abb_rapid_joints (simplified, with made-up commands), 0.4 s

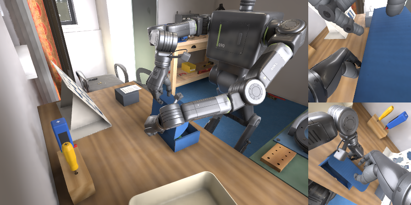R joints 84 8 -81 72 72 -90 57, 501 30 206, -43 -4 -90, 90 8 -43, 18, tips 15 24 124, 15 70 126, 7 44 74, -10 40 66, -21 39 60. L joints 56 6 -37 39 74 -81 -43, 534 41 53, -42 -15 -90, -43 90 5, 0, tips 14 -38 124, 18 -49 125, 6 -43 70, -10 -41 62, -21 -40 56. Torso joints 370. Base. Camera 897 515 553, -50 -70 -51, -82 58 0
T_ROB_R: MoveAbsJ [84.1,7.5,-80.9,71.9,71.8,-89.9,57.5], v10, fine, tool0;
T_ROB_R: g_MoveTo 17.6;
T_ROB_R: Set_thumb [14.6,24.5,123.9];
T_ROB_R: Set_index [15.2,70.5,126.0];
T_ROB_R: Set_middle [6.6,43.6,73.9];
T_ROB_R: Set_ring [-9.6,39.8,65.8];
T_ROB_R: Set_little [-20.9,39.3,59.8];
T_ROB_L: MoveAbsJ [55.5,6.3,-36.8,39.1,74.3,-81.1,-42.6], v10, fine, tool0;
T_ROB_L: g_MoveTo 0.0;
T_ROB_L: Set_thumb [14.4,-38.0,123.6];
T_ROB_L: Set_index [18.4,-48.8,124.9];
T_ROB_L: Set_middle [6.5,-43.4,69.8];
T_ROB_L: Set_ring [-9.9,-40.6,62.0];
T_ROB_L: Set_little [-21.2,-39.7,56.4];
Set_torso [370.4];
Set_base [0.0,0.0,0.0];

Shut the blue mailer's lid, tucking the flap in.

T_ROB_R: MoveAbsJ [80.8,10.7,-84.0,82.1,64.6,-86.1,65.8], v150, fine, tool0;
T_ROB_R: g_MoveTo 17.3;
T_ROB_R: Set_thumb [14.6,23.8,123.8];
T_ROB_R: Set_index [14.8,70.3,126.0];
T_ROB_R: Set_middle [6.6,43.7,73.6];
T_ROB_R: Set_ring [-9.7,39.9,65.7];
T_ROB_R: Set_little [-21.1,39.3,59.5];
T_ROB_L: g_MoveTo 0.4;
T_ROB_L: Set_thumb [15.1,-41.9,122.4];
T_ROB_L: Set_index [18.5,-49.5,124.8];
T_ROB_L: Set_middle [6.5,-43.4,68.7];
T_ROB_L: Set_ring [-9.9,-41.5,60.8];
T_ROB_L: Set_little [-20.6,-39.7,56.0];
